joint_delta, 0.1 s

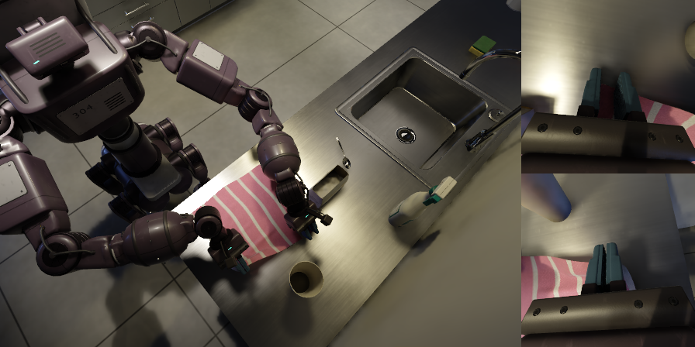R joints 84 26 -67 77 -153 73 76, 788 23 86, 77 -2 -64, -3 -100 0, 2. L joints 62 39 -36 70 38 -62 -148, 843 255 23, 64 -2 -77, -2 -100 1, 20. Torso joints 213. Camera 886 -2 925, -30 28 -91, 67 74 0

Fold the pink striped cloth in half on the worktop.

R500500500499500500500503 L500498499495502500498490
